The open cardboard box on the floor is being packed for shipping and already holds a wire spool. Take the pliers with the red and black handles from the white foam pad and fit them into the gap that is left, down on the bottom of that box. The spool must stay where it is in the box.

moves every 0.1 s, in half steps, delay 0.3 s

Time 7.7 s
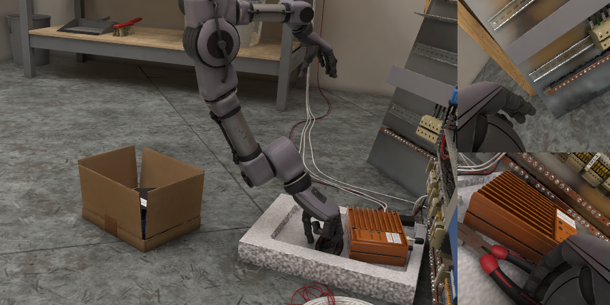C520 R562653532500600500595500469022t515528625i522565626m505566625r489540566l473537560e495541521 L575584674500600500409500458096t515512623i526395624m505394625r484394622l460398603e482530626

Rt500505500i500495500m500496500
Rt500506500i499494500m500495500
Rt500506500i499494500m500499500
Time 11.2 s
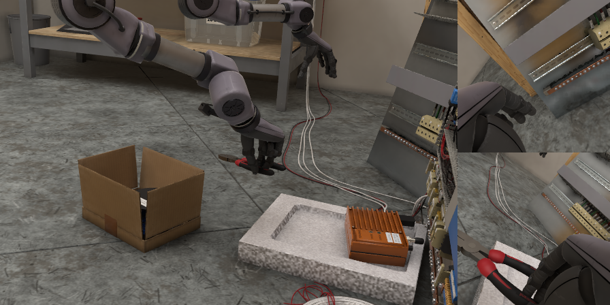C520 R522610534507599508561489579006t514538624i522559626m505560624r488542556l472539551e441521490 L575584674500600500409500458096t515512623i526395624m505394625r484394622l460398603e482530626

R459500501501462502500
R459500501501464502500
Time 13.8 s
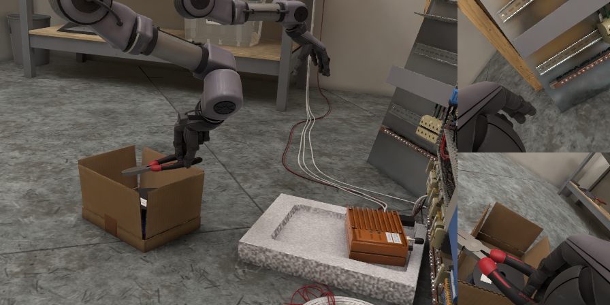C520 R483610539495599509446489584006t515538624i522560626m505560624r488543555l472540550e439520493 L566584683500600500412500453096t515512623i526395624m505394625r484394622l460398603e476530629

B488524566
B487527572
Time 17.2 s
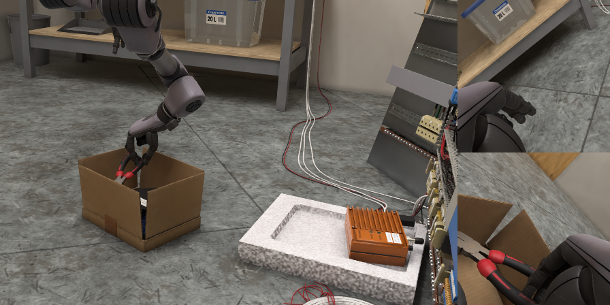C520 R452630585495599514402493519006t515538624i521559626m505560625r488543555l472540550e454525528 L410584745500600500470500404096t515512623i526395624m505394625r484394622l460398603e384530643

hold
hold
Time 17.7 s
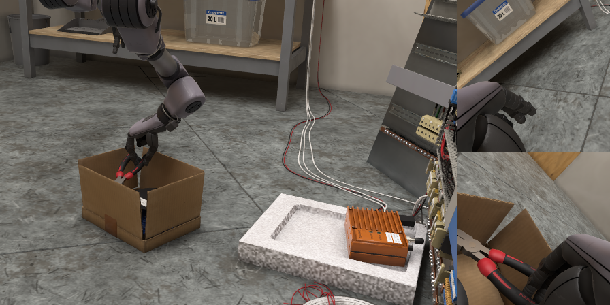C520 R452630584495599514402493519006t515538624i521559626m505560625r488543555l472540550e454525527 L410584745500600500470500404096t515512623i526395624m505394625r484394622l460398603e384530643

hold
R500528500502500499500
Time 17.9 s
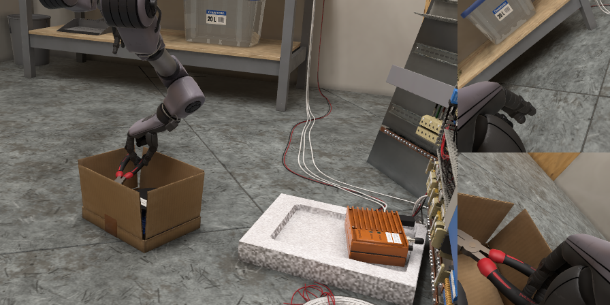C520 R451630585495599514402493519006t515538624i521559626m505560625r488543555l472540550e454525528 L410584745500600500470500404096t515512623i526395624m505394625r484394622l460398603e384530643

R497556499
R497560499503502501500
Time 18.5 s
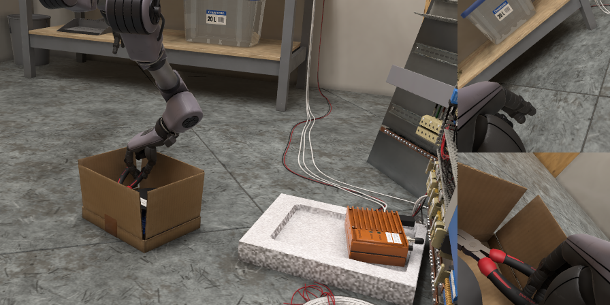C520 R451642585496599516402493520006t515538624i521559626m505560625r488543555l472540550e456530535 L410584745500600500470500404096t515512623i526395624m505394625r484394622l460398603e384530643

R502530496
R500526496499500498500
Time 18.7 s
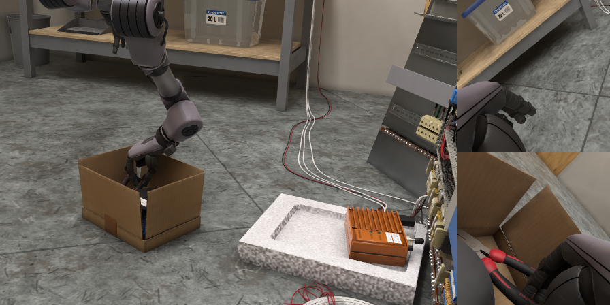C520 R452647585496599516402493519006t515538624i521559626m505560625r488543555l472540550e457532539 L410584745500600500470500404096t515512623i526395624m505394625r484394622l460398603e384530643

R498524497498500497500
R496524498497502495500
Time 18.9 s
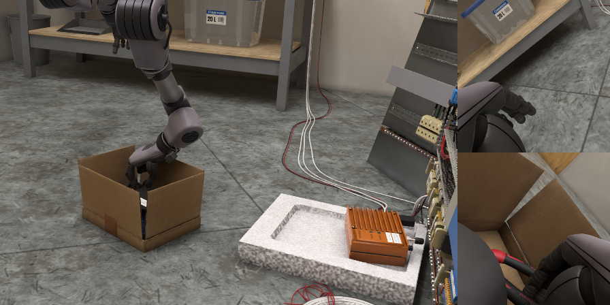C520 R452650584496599515402493519006t515538624i521559626m505560625r488543555l472540550e459534542 L410584745500600500470500404096t515512623i526395624m505394625r484394622l460398603e384530643

R497522499498502492500
R497520499498502492500
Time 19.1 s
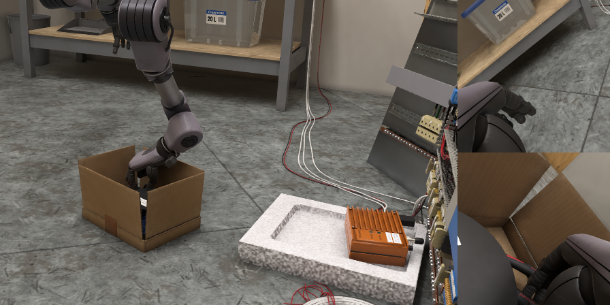C520 R452653584497599515402494520006t515538624i521559626m505560625r488543555l472540550e459535544 L410584745500600500470500404096t515512623i526395624m505394625r484394622l460398603e384530643

R498520501499502494500
R499518498499500494500
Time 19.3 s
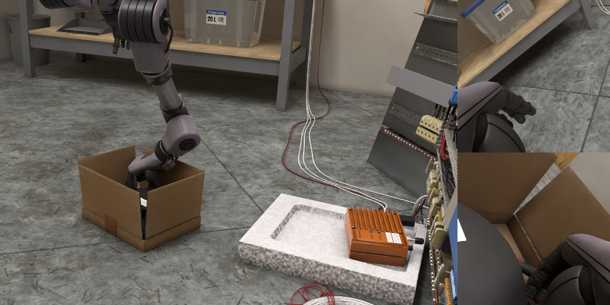C520 R452656584500599514402497521006t515538624i521559626m505560625r488543555l472540550e458535546 L410584745500600500470500404096t515512623i526395624m505394625r484394622l460398603e384530643

R499516498499500494500
hold
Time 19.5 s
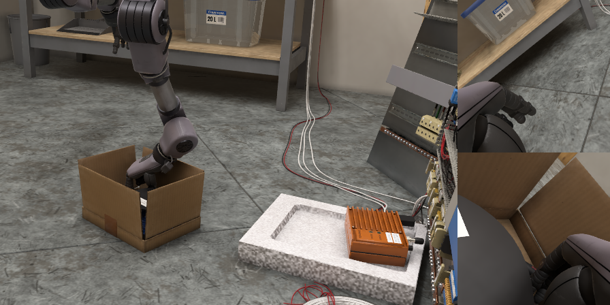C520 R452658584503599514402500521006t515538624i521559626m505560625r488543555l472540550e458536548 L410584745500600500470500404096t515512623i526395624m505394625r484394622l460398603e384530643

R499504498
hold
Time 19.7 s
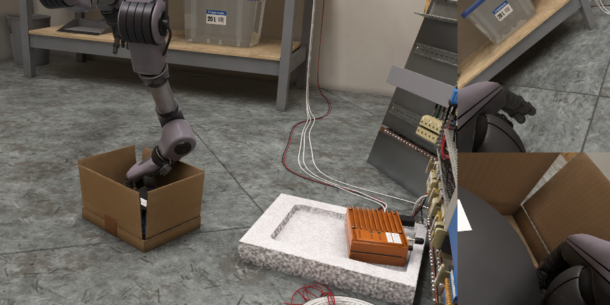C520 R452660584505599513402502521006t515537624i521558625m505559625r488543555l472540550e457537550 L410584745500600500470500404096t515512623i526395624m505394625r484394622l460398603e384530643

hold
Rt506530486i498480491m500487494
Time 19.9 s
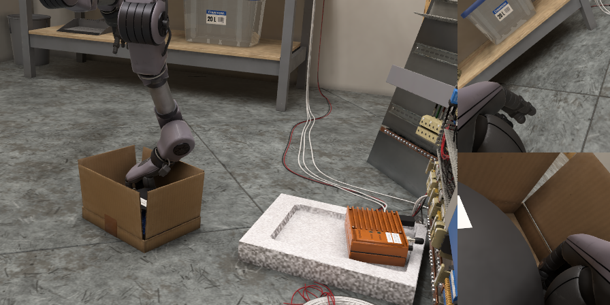C520 R452660584505599513402502521006t515537624i521558625m505559625r488543555l472540550e457537550 L410584745500600500470500404096t515512623i526395624m505394625r484394622l460398603e384530643

Rt502511497i499493498m500496498
Rt499500500i500501500m500501500
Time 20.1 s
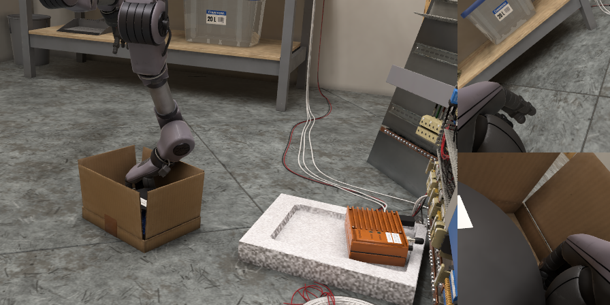C520 R452660584505599513402502521006t515537624i521558625m505559625r488543555l472540550e457537550 L410584745500600500470500404096t515512623i526395624m505394625r484394622l460398603e384530643

Rt499500500
Rt500500499i500501500m500501500
Ri500501500m500501500
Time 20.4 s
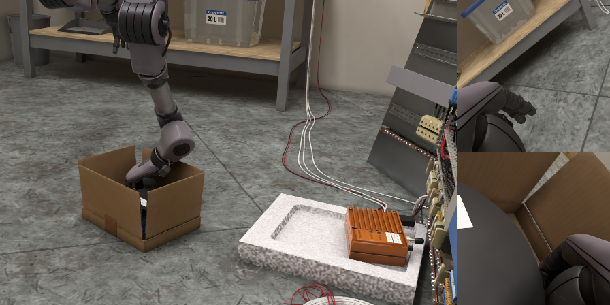C520 R452660584505599513402502521008t515535625i521558625m505559625r488543555l472540550e457537550 L410584745500600500470500404096t515512623i526395624m505394625r484394622l460398603e384530643

Rt500498499i500503500m500503500
Rt500494500i501506500m500505500r500499503l500499503
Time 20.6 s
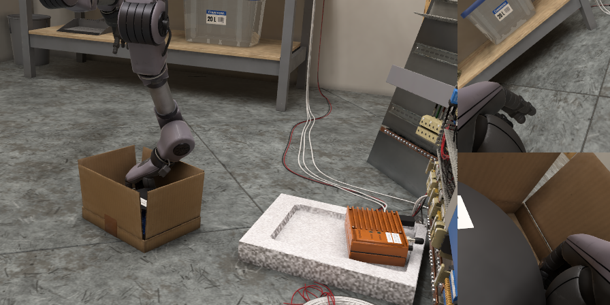C520 R452660584505599513402502521011t514534625i522559625m505560625r488543555l472540550e457537550 L410584745500600500470500404096t515512623i526395624m505394625r484394622l460398603e384530643

Ri501507500r500497506l500499504
Rt501497500i501506500m500502500r500497507l500499505
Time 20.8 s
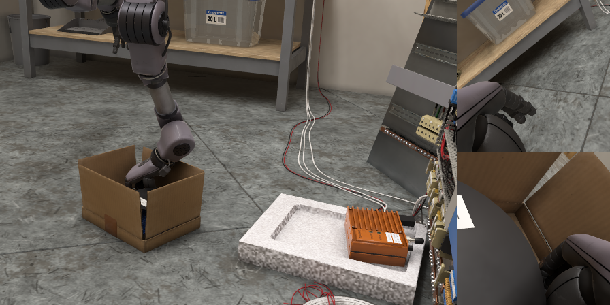C520 R452660584505599513402502521012t515533624i522560625m505561625r488543555l472540550e457537550 L410584745500600500470500404096t515512623i526395624m505394625r484394622l460398603e384530643

Rr500498506l500499505
R500498500t500501500i500502500r500500505l500499504
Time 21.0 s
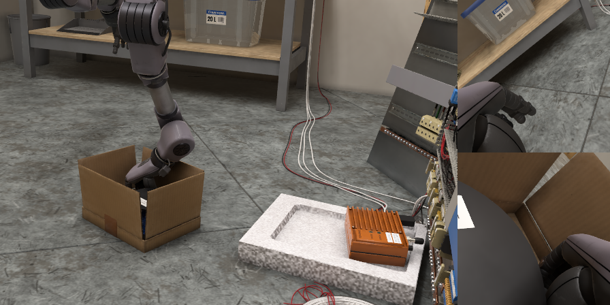C520 R452660584505599513402503521018t514530624i522563625m505564625r488542557l472539552e457537550 L410584745500600500470500404096t515512623i526395624m505394625r484394622l460398603e384530643

R500496500l500499504
R500492500i500498500
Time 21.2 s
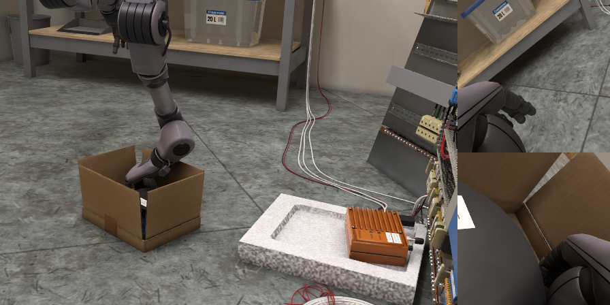C520 R452660584505599513402503521022t515528624i522567625m505565625r489540562l473539555e457537550 L410584745500600500470500404096t515512623i526395624m505394625r484394622l460398603e384530643

R500488500i500497500r500500501
R500476500
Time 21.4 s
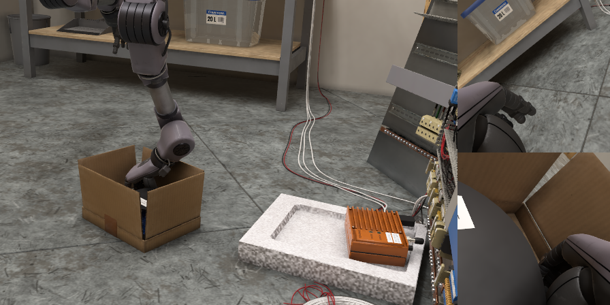C520 R452660584505599513402502521022t515529624i522568625m505565625r489540565l473538558e457536550 L410584745500600500470500404096t515512623i526395624m505394625r484394622l460398603e384530643

R500462500
R499442498i500499500
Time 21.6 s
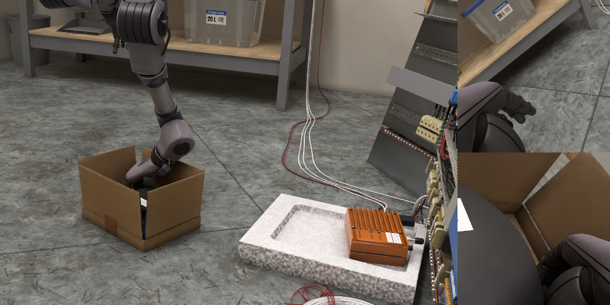C520 R452659584505599513402503521021t515529624i522567625m505565625r489540565l473538559e457536548 L410584745500600500470500404096t515512623i526395624m505394625r484394622l460398603e384530643

R499424498
R499408498
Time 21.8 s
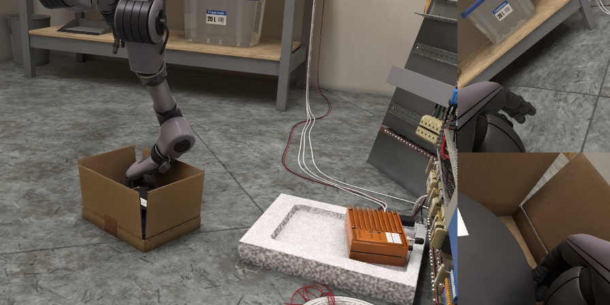C520 R452656584505599513402503521020t515529624i522565625m505565625r489540566l473538560e455534544 L410584745500600500470500404096t515512623i526395624m505394625r484394622l460398603e384530643

R500398500
R500396500
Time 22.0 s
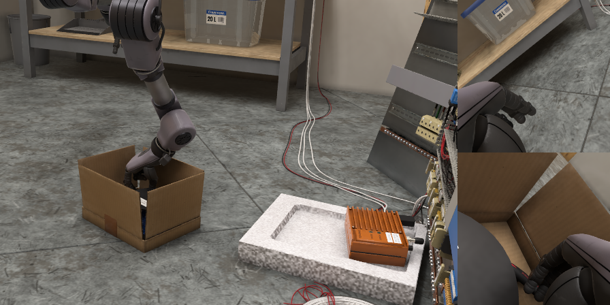C520 R452649584505599513402503521020t515529624i522565625m505565625r489540566l473538560e452531537 L410584745500600500470500404096t515512623i526395624m505394625r484394622l460398603e384530643

R501394502
R500398500
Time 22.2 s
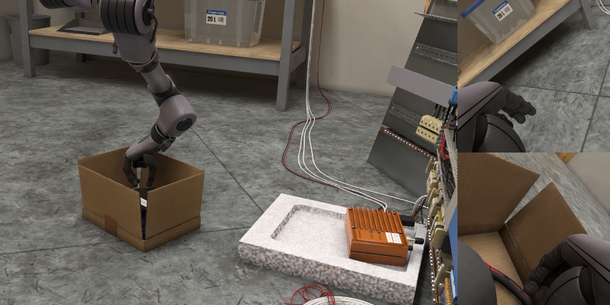C520 R452639583505599513402503521020t515529624i522564625m505565625r489540566l473538560e449526530 L410584745500600500470500404096t515512623i526395624m505394625r484394622l460398603e384530643

R500406500
R500420500
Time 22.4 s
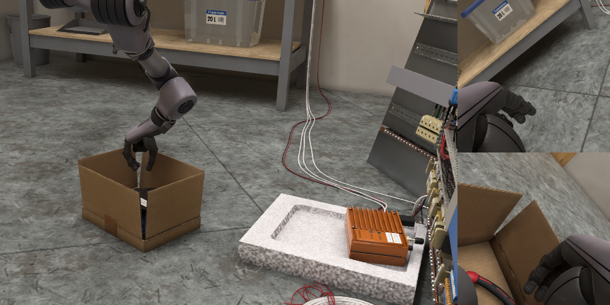C520 R452627583506599513402503521020t515529624i522564625m505565625r489540566l473538560e447521523 L410584745500600500470500404096t515512623i526395624m505394625r484394622l460398603e384530643

R500438500
R499466503500500500500
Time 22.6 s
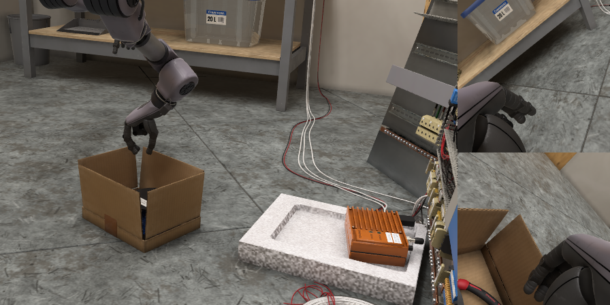C520 R452616583506599513402503521020t515529624i522564625m505565625r489540566l473538560e445516519 L410584745500600500470500404096t515512623i526395624m505394625r484394622l460398603e384530643

hold
R499500503
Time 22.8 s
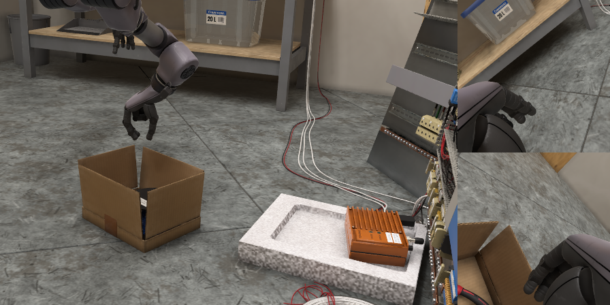C520 R452608583506599513402503521020t515529624i522564625m505565625r489540566l473538560e443513516 L410584745500600500470500404096t515512623i526395624m505394625r484394622l460398603e384530643

R500500500
hold
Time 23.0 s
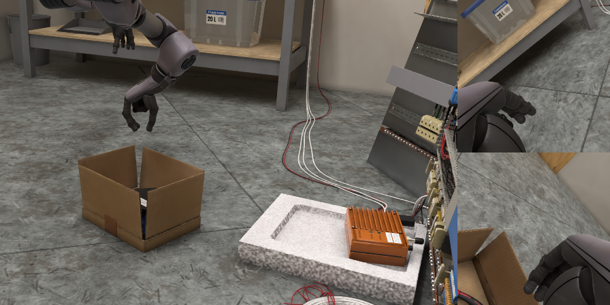C520 R452605583506599513402503521020t515529624i522564625m505565625r489540566l473538560e443513516 L410584745500600500470500404096t515512623i526395624m505394625r484394622l460398603e384530643

hold
hold
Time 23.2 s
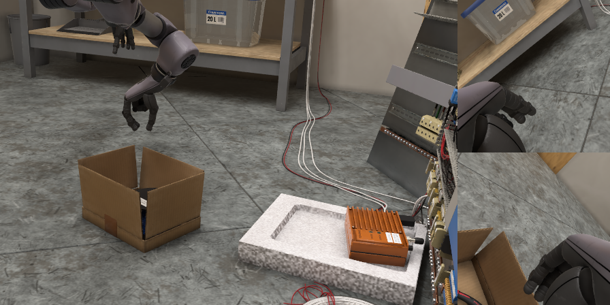C520 R452605584506599513402503521020t515529624i522564625m505565625r489540566l473538560e443513516 L410584745500600500470500404096t515512623i526395624m505394625r484394622l460398603e384530643

hold
hold
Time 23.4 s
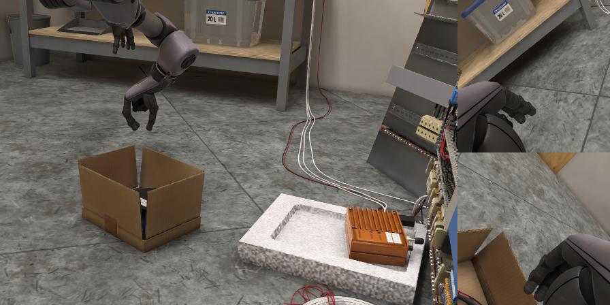C520 R452605583506599513402503521020t515529624i522564625m505565625r489540566l473538560e443512516 L410584745500600500470500404096t515512623i526395624m505394625r484394622l460398603e384530643

hold
hold
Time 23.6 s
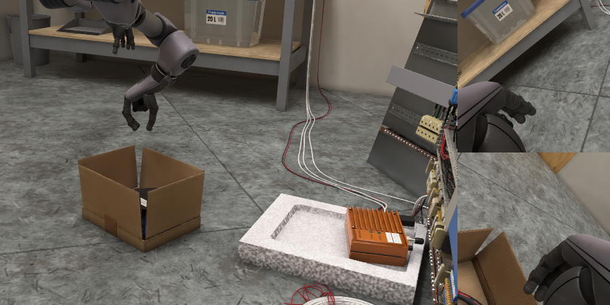C520 R452605583506599513402503521020t515529624i522564625m505565625r489540566l473538560e443512516 L410584745500600500470500404096t515512623i526395624m505394625r484394622l460398603e384530643

hold
hold
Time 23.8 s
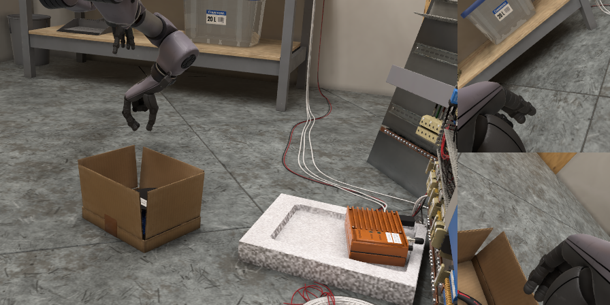C520 R452605583506599513402503521020t515529624i522564625m505565625r489540566l473538560e443512516 L410584745500600500470500404096t515512623i526395624m505394625r484394622l460398603e384530643

done
